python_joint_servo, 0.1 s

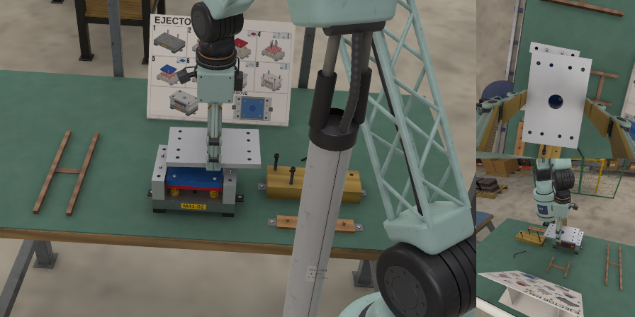R joints -35 32 117 -1 31 -57, 576 378 146, 1 -1 -100, 100 5 1, 139. Torso joints 163. Base. Camera -619 326 1069, 78 -1 -63, 3 -100 5
arm.servo_j([-0.610, 0.564, 2.044, -0.019, 0.532, -0.993])
arm.gripper.move(0.139)
torso.move(0.163)
base.move(0.000, 0.000, 0.000)

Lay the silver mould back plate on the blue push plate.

arm.servo_j([-0.656, 0.562, 2.042, 0.003, 0.532, -0.936])
arm.gripper.move(0.128)
